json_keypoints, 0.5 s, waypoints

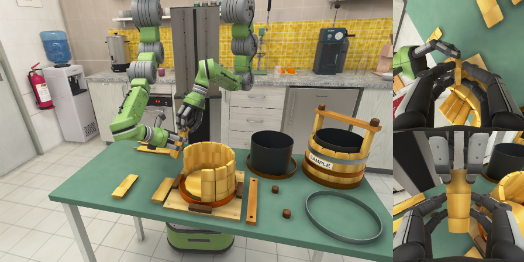R 370 -50 944, -62 61 -50, 70 71 0, 39, tips 18 -27 146, 18 28 146, -18 27 146, -18 -27 146. L 345 -23 992, 34 -37 -87, -61 62 -50, 9, tips 19 13 147, 18 -12 147, -18 -16 146, -18 14 147. Base. Camera 1169 96 1370, -90 -8 -43, -7 100 -4
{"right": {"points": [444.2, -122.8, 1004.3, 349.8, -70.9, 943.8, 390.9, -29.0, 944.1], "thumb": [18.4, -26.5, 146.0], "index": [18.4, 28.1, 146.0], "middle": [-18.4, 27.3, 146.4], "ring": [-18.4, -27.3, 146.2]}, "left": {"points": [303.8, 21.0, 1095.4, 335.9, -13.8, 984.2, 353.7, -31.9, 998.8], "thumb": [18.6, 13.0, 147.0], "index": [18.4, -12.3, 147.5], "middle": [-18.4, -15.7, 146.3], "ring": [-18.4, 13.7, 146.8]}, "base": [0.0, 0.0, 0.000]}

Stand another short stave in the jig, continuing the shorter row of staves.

{"right": {"points": [444.4, -122.8, 1004.2, 349.3, -71.7, 943.8, 391.9, -28.3, 944.1], "thumb": [18.4, -27.9, 146.2], "index": [18.4, 29.4, 146.0], "middle": [-18.4, 28.6, 146.4], "ring": [-18.4, -28.6, 146.4]}, "left": {"points": [304.1, 20.9, 1095.1, 339.0, -16.7, 986.1, 351.2, -29.1, 996.1], "thumb": [18.6, 2.3, 143.0], "index": [18.4, 2.8, 140.9], "middle": [-18.4, 1.1, 140.9], "ring": [-18.4, -2.3, 140.7]}}
